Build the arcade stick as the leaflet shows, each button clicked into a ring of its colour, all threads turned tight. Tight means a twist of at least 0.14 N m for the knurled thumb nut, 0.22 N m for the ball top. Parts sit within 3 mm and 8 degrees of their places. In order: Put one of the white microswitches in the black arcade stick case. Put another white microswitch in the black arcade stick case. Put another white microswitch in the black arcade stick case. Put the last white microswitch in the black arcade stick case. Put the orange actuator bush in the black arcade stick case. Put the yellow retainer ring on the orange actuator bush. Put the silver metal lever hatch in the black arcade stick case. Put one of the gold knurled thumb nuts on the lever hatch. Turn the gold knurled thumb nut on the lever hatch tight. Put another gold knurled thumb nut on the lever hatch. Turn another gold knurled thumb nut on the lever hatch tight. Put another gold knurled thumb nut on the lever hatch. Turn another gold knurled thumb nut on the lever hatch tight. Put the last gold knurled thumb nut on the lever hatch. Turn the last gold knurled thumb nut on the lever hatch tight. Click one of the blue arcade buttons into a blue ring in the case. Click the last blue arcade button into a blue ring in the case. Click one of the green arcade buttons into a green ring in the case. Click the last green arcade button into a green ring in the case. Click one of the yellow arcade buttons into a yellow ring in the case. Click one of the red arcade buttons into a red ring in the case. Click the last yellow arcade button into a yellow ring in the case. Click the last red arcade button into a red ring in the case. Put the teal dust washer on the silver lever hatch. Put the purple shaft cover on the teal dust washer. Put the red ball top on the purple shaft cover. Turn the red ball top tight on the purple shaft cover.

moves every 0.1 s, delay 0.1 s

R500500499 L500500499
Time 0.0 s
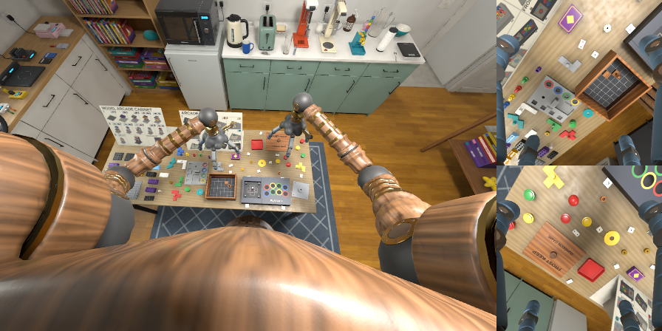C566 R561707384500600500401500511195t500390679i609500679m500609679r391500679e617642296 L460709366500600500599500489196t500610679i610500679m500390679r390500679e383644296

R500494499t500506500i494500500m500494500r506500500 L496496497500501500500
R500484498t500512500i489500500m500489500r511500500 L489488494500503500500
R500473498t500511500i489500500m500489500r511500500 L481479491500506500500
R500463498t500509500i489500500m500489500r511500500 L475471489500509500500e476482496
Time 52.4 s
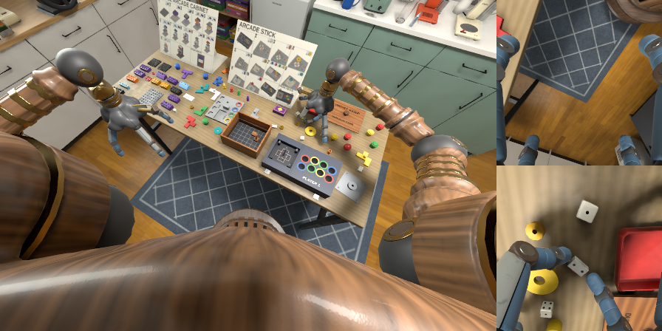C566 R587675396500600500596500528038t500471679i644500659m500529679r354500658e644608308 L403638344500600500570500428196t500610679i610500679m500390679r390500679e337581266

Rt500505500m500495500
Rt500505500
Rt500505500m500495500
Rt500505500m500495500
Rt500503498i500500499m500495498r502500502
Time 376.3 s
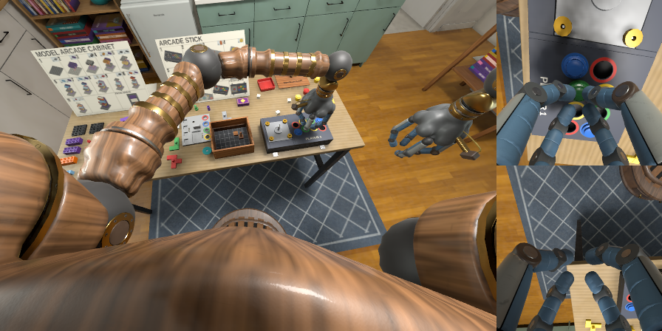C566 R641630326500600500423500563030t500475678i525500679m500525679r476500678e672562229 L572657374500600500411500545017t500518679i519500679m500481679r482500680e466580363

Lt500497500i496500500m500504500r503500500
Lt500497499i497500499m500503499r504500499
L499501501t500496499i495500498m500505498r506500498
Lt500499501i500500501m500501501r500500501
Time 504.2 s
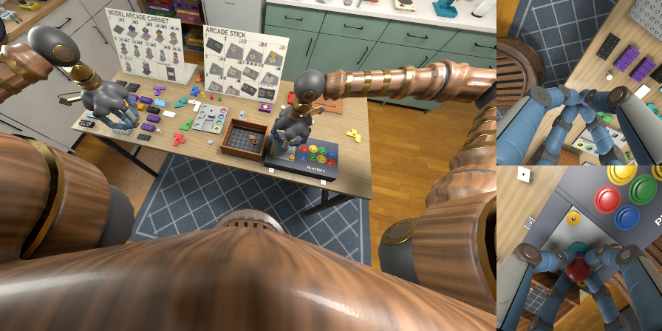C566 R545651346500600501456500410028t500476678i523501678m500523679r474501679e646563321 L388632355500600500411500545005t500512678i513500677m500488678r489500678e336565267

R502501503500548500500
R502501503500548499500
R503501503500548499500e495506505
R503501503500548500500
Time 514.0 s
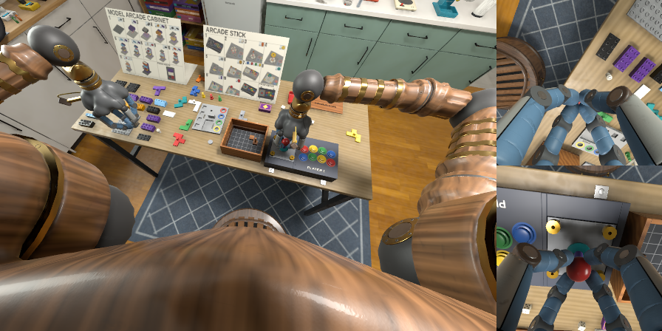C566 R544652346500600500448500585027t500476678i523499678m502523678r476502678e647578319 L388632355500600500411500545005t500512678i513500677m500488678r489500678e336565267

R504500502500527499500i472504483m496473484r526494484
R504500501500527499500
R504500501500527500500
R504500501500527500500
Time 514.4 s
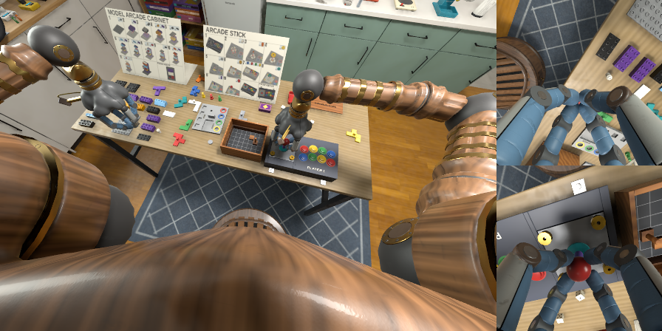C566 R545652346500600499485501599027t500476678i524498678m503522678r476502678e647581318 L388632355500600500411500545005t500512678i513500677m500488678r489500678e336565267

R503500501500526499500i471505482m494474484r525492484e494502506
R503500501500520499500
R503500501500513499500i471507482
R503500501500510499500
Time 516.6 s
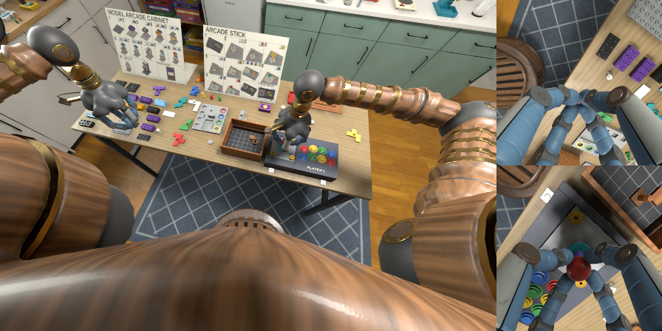C566 R544652346500600500531500595031t500474678i526498679m503524678r475502678e646585317 L388632355500600500411500545005t500512678i513500677m500488678r489500678e335565267

Rt500498499i501501499m499502499r498499499
Rt500496499i503501499m499504499r496499499
Rt500497500r496499500
Rt500499500m500502500r497500500
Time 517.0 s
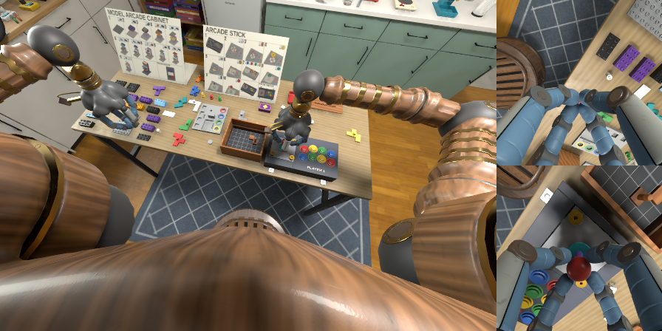C566 R544652346500600500531500595037t500470677i528499678m503527677r471501677e646585317 L388632355500600500411500545005t500512678i513500677m500488678r489500678e335565267

Rt500499501i503501501m499503501r498499501
Rt500499501m498503501r498499501
Rm498503501
Rt500499501
Ri501500500
hold
R501500501t500497500i503500500m499503500r497500500
R501490501t500492499i508500500m499509500r491500500
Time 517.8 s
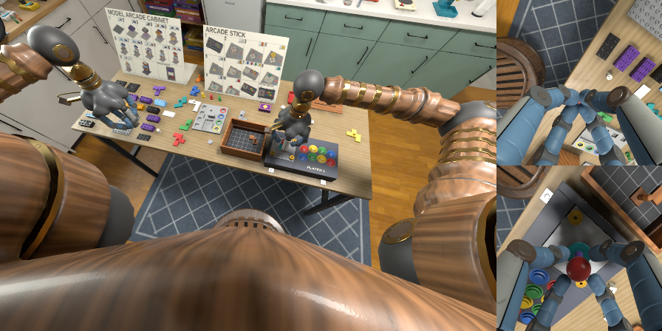C566 R544652346500600500531500595043t500469679i531500679m501531678r469500679e646585317 L388632355500600500411500545005t500512678i513500677m500488678r489500678e335565267

R502478500t500487499i514500500m500514500r486500500
R505467498t500485500i516500500m500516500r484500500
R509462494e502475504
R518465486e509475495
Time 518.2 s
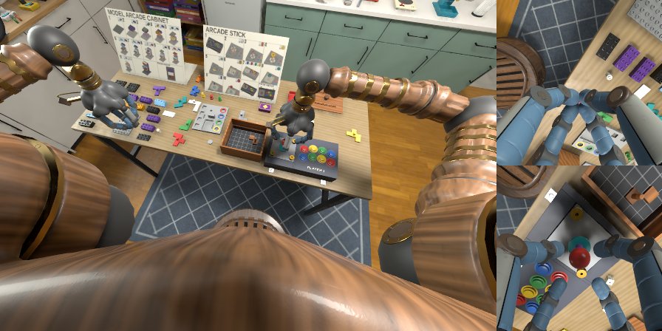C566 R545642346500600500531500595067t500456678i543500679m500543678r457500678e647581318 L388632355500600500411500545005t500512678i513500677m500488678r489500678e335565267

R527472477t500498500e519479483
R535477470
R539480467
R538482468e528473462
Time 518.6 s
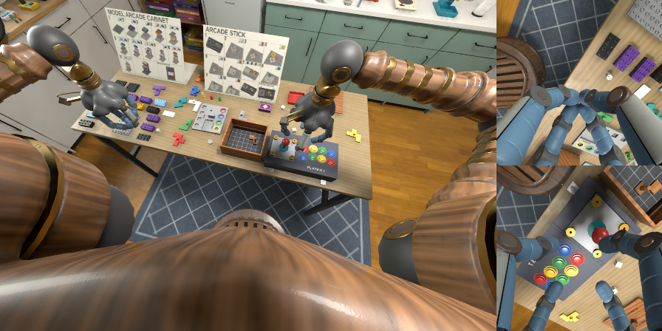C566 R555628336499600501531500595079t500451679i549500679m500549678r450500679e657573308 L388632355500600500411500545005t500512678i513500677m500488678r489500678e336565267

R535484471e525462462
R528488477e517470470
R519493485498500500500
R511497494
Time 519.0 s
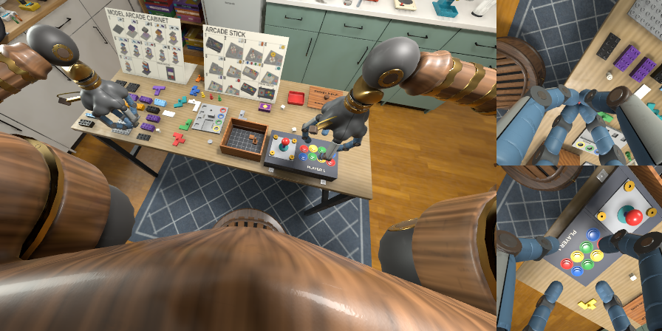C566 R570619323499600501531499595079t500450679i549500679m500549678r450500679e670562287 L388632355500600500411500545005t500512678i513500677m500488678r489500678e335565267

R505501499
hold
hold
hold
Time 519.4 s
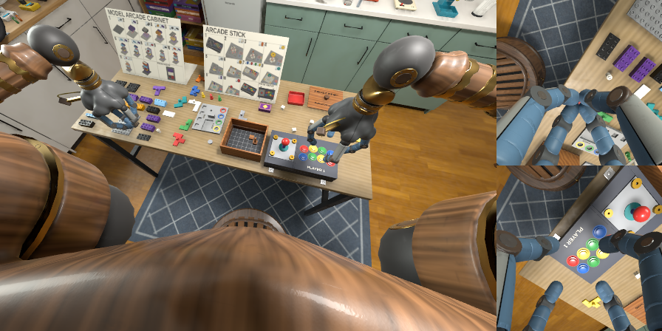C566 R572619322499600500531501595079t500450679i549500679m500549678r450500679e670562285 L388632355500600500411500545005t500512678i513500677m500488678r489500678e335565267

hold
hold
R501502501
hold
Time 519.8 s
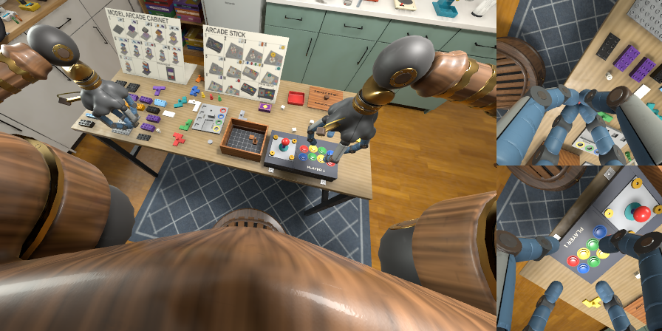C566 R572619322499600500531501595079t500450679i549500679m500549678r450500679e670562285 L388632355500600500411500545005t500512678i513500677m500488678r489500678e335565267

hold
hold
hold
hold
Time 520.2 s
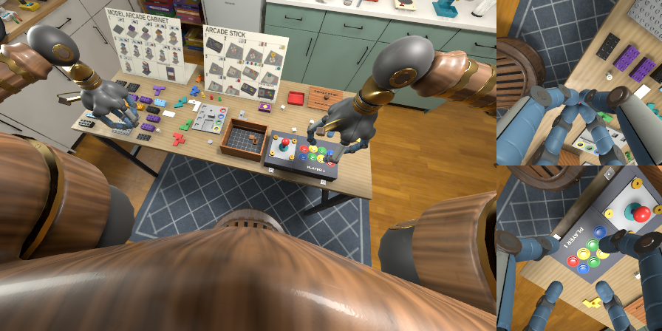C566 R571619322499600500531501595079t500450679i549500679m500549678r450500679e670562285 L388632355500600500411500545005t500512678i513500677m500488678r489500678e335565267

done
